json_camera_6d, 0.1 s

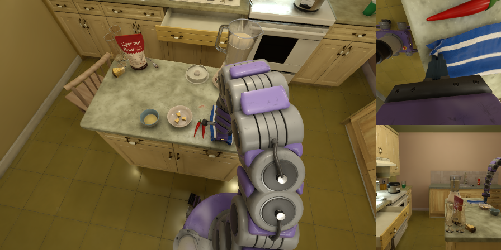R 164 71 897, 1 45 89, 11 -89 45, 4. Base. Camera 1784, 0 -49 -87
{"arm": {"position": [0.164, 0.071, 0.897], "rotation": [-0.993, -0.097, 0.062, 0.115, -0.887, 0.447], "gripper": 0.004}, "base": [0.000, 0.000, 0.000]}

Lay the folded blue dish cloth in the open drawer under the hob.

{"arm": {"position": [0.166, 0.045, 0.869], "rotation": [-0.993, -0.101, 0.060, 0.117, -0.881, 0.458], "gripper": 0.000}, "base": [0.000, 0.000, 0.000]}
